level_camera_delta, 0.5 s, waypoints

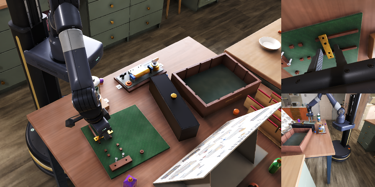R -91 874 638, 21 97 15, -59 0 81, 30. Base. Camera 1745, 4 72 70, 100 -5 0

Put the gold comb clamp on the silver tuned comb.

R500500499500500499470 B500500500
